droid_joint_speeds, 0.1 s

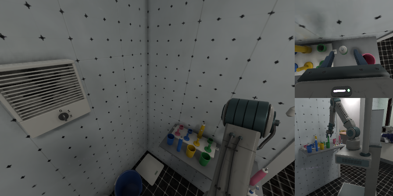R joints 17 32 -26 110 57 19 -57, 534 -346 124, 42 -25 -87, -51 -86 0, 63. Torso joints 516. Base. Camera 13 164 734, 86 13 -48, 15 -99 0

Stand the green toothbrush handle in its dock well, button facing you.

[0.13, 0.17, 0.18, -0.11, 0.13, -0.10, -0.11, 0.43, 0.000, 0.000, 0.000, 0.00]
